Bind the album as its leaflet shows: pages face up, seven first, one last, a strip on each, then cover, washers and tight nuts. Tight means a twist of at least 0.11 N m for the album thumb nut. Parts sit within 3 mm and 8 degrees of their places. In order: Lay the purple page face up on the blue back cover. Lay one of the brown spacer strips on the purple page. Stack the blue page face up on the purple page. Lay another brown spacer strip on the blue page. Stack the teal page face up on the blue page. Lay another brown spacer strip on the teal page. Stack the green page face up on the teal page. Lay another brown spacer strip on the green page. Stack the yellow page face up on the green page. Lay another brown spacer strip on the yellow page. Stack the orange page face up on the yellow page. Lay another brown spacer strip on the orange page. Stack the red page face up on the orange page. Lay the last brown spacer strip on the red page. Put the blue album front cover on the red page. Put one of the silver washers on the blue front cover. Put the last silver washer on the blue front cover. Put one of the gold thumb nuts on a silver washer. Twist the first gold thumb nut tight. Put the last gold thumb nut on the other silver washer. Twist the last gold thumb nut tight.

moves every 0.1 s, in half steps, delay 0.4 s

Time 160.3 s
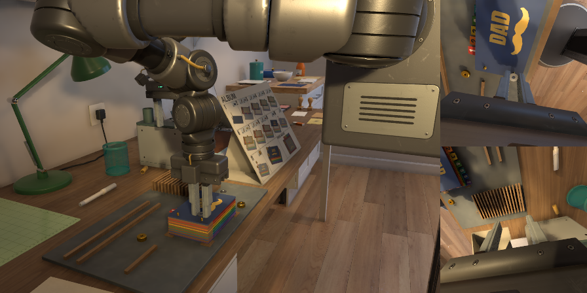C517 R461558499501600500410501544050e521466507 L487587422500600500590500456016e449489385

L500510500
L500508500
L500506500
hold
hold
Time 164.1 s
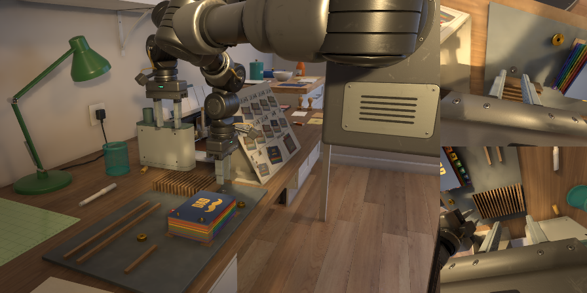C517 R461558499500600500410501544050e521466506 L499594484500600500456500410031e482494434

L498506499500500500479
hold
hold
hold
hold
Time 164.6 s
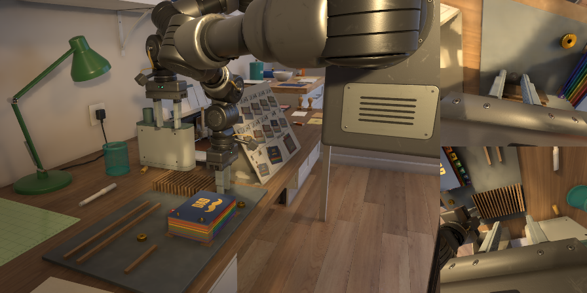C517 R461558499501600500410501544050e521466506 L499602485500600500456500410031e483502434

hold
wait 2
L502496501
L502470501
L501440498
L496418495500496500500
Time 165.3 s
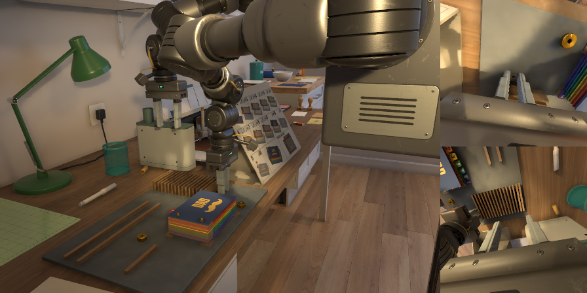C517 R461558499501600500410501544050e521466506 L499602484500600500456500410016e483502434

L493418485500490500500
L485446465500472500500
L474480443498454499500
L464500423498440499500
L458500414500432500500e436496431
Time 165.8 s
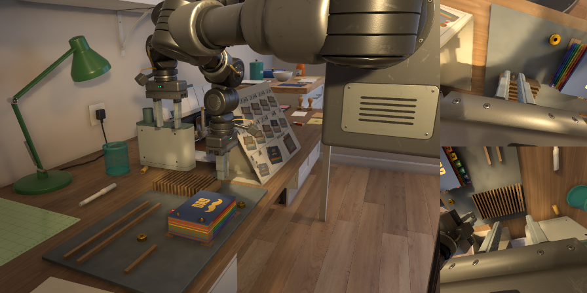C517 R461558499501600500410501544050e521466506 L499589484500600501458500409016e481494433

L457500408500428500500e438486425
L459498410498426499500e444494424
L458500407498424499500e444502416
L459498410498426499500
L457502408498428499500
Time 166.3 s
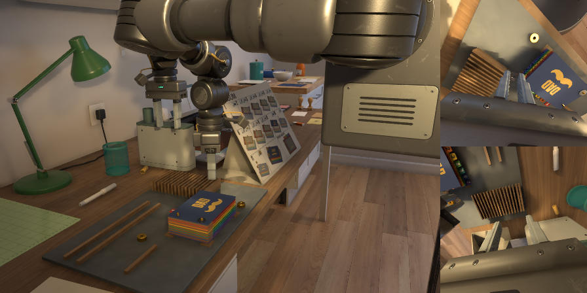C517 R461558499501600500410501544050e521466507 L491585466499600501506501400016e467491419

L459500412500430500500e466484420
L463500420500436500500e475480428
L472498436500448500500e479490436
L480510456498462499500
L486520471498476499500
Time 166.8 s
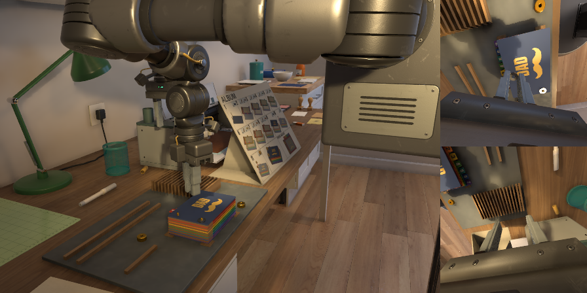C517 R461558499501600500410501544050e521466507 L480585442500600500567500426016e453491397

L492516487500488500500
L498506496
hold
hold
hold
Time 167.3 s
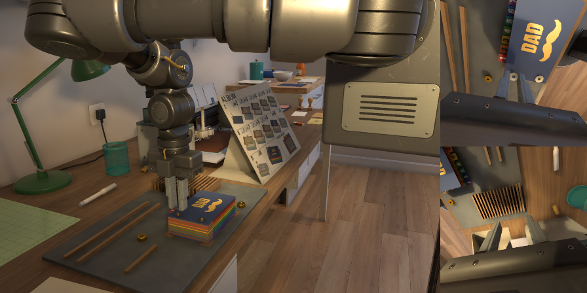C517 R461558499501600500410501544050e521465507 L474587428500600500590500456016e448490382

L500504500
L500508500
L502510501
L502508501
L500508500
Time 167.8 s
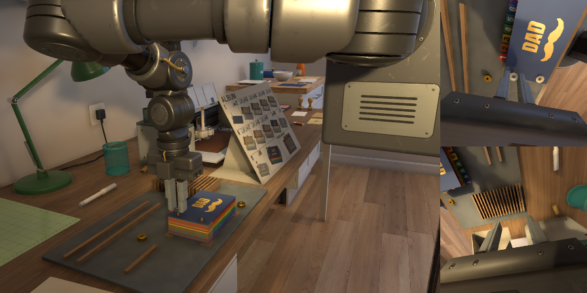C517 R461558499501600500410501544050e521465507 L473587428500600500590500456016e447491381

L500508500
L500506500
hold
hold
hold
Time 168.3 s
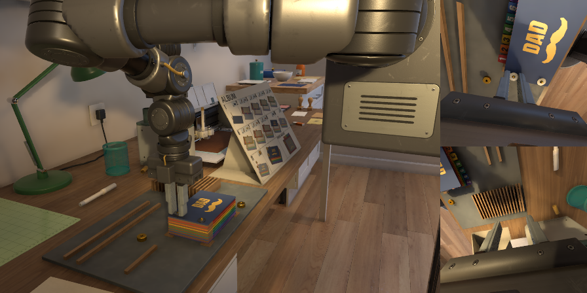C517 R461558499501600500410501544050e521465507 L473590428500600500590500456016e447492381

L501500498500500500515
hold
L500500500
hold
hold
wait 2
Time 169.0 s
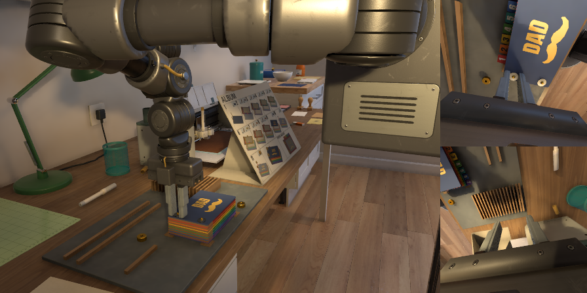C517 R461558499501600500410501544050e521465507 L474591428500600500590500456023e447493381

hold
L496486499500500500503
L488462496
L465460490
L434480483
L419506480
L419526480
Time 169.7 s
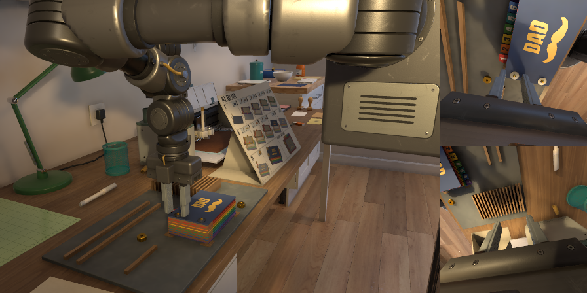C517 R461558499501600500410501544050e521465507 L473588428500600500590500456031e447492381

L440540485
L473548493e498524499
L496540499e501518508
L502520501e500510507
Le500504500
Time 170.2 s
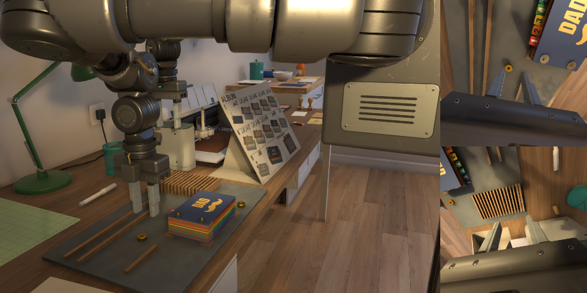C517 R461558499501600500410501544050e521465507 L455588424500600500590500456034e446490372

hold
hold
L500518500
L502534501
L502536501
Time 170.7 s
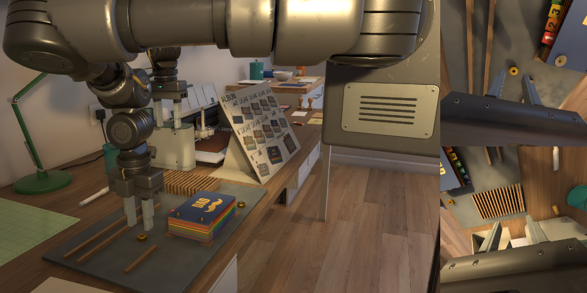C517 R461558499501600500410501544050e521466507 L454594423500600500590500456034e446494372

L499526502
L500514500
L502506501500500500478
hold
hold
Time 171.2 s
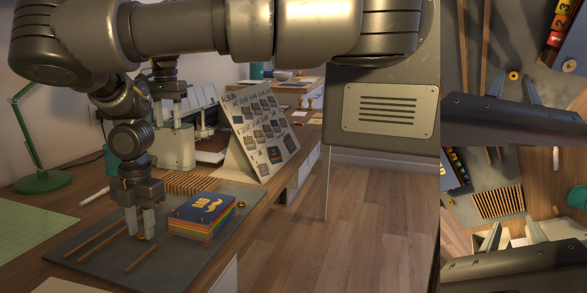C517 R461558499501600500410501544050e521466506 L454601424500600500590500456034e446498373

hold
hold
hold
hold
L500500500500500500490
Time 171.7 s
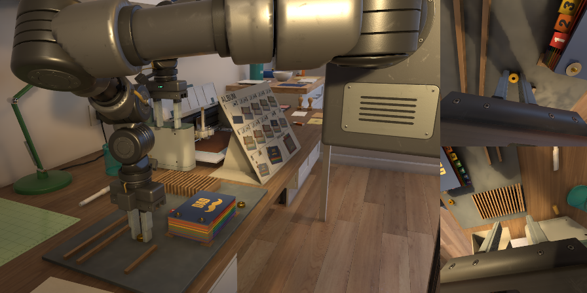C517 R461558499501600500410501544050e521466506 L454602424500600500590500456019e446499373

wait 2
L501494498
L501466498
L503436500
L517420500
L538424498
L569450495e503466510
L594480495e506486529
L607494495e509500543
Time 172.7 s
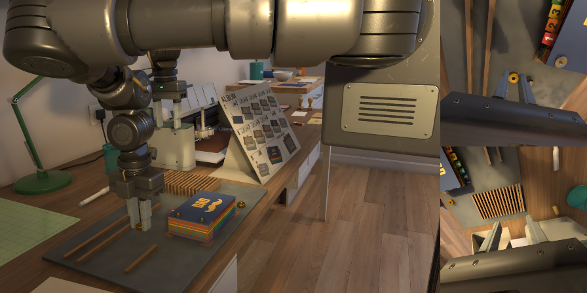C517 R461558499501600500410501544050e521466506 L454593423500600500590500456019e446495372

L607498495e508504547
L588510493
L562520495
L534516497
hold
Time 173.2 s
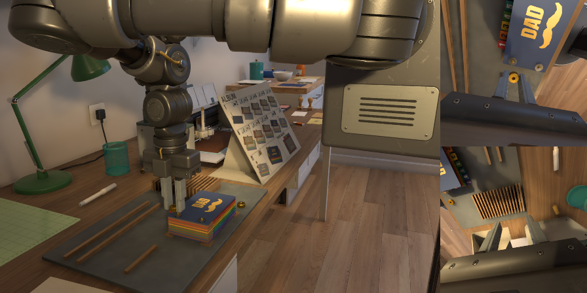C517 R461558499501600500410501544050e521466506 L476584423500600500590500456019e446488376

hold
L500498500
hold
hold
L500506500
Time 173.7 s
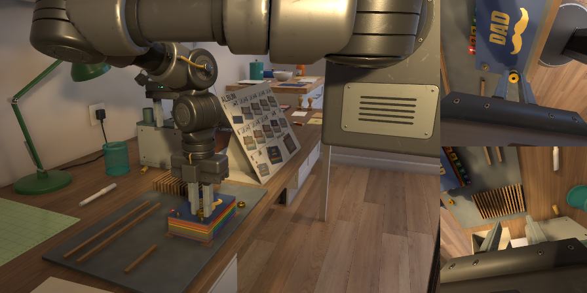C517 R461558499501600500410501544050e521466506 L487587422500600500590500456019e448491384

L500510500
L500512500
L500510500
hold
hold
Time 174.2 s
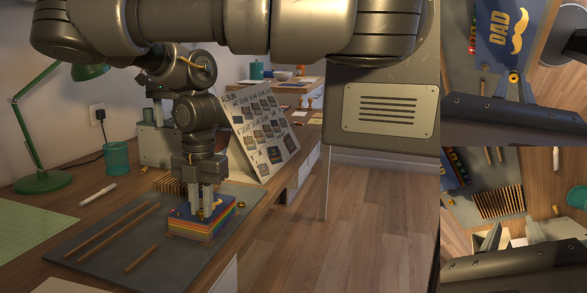C517 R461558499501600500410501544050e521466506 L487587422500600500590500456019e448492384

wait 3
L502502501500544500500
L502502501500588500500
L500502500500604500500e501496506
L500502500500606500500
L500502500500608500500
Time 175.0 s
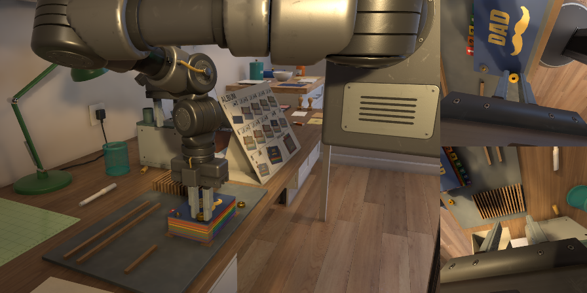C517 R461558499501600500410501544050e521466507 L487589422500600500590500456019e448493384

L500502500500608500500
L500502500500606500500e503494507
L502502501502606501500
L502502501500606500500
L500502503500606500500e503494507
